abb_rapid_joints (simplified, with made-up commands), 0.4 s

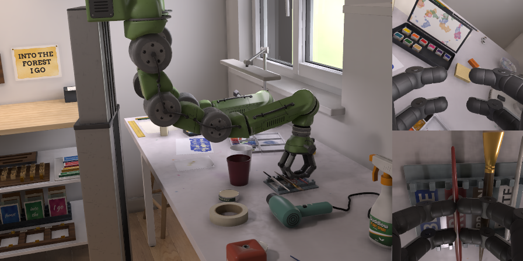R joints -12 8 45 49 123 142 -60, 529 -106 23, -12 -4 -99, -95 -27 12, 0, tips 17 -9 130, 18 7 130, -18 9 130, -18 -9 130. L joints 7 -15 58 52 58 136 -19, 391 466 120, -37 86 -34, 72 50 49, 21, tips 18 18 130, 18 -18 131, -18 -18 131, -18 18 131. Torso joints 641. Base. Camera 170 -1657 649, 2 96 -27, 100 -4 -5
T_ROB_R: MoveAbsJ [-12.0,8.3,45.3,49.5,123.5,142.2,-59.9], v10, fine, tool0;
T_ROB_R: g_MoveTo 0.0;
T_ROB_R: Set_thumb [16.9,-8.5,130.1];
T_ROB_R: Set_index [18.4,6.9,129.7];
T_ROB_R: Set_middle [-18.4,8.6,129.9];
T_ROB_R: Set_ring [-18.4,-9.4,130.0];
T_ROB_L: MoveAbsJ [7.3,-14.8,57.8,51.9,58.3,135.7,-18.8], v10, fine, tool0;
T_ROB_L: g_MoveTo 20.8;
T_ROB_L: Set_thumb [18.4,18.4,130.3];
T_ROB_L: Set_index [18.4,-18.5,131.0];
T_ROB_L: Set_middle [-18.4,-18.2,130.5];
T_ROB_L: Set_ring [-18.4,18.0,130.5];
Set_torso [640.9];
Set_base [0.0,0.0,0.0];

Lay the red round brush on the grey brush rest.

T_ROB_R: MoveAbsJ [-12.1,8.4,44.2,50.1,124.3,141.0,-58.9], v20, fine, tool0;
T_ROB_R: Set_thumb [18.2,8.0,117.2];
T_ROB_R: Set_index [19.4,-19.5,104.0];
T_ROB_R: Set_middle [-17.9,-18.6,108.3];
T_ROB_R: Set_ring [-17.4,19.4,106.1];
T_ROB_L: g_MoveTo 20.7;
T_ROB_L: Set_thumb [18.4,18.8,130.6];
T_ROB_L: Set_index [18.4,-18.7,131.1];
T_ROB_L: Set_middle [-18.4,-18.7,130.8];
T_ROB_L: Set_ring [-18.4,18.3,130.7];
Set_base [-0.2,0.0,0.0];
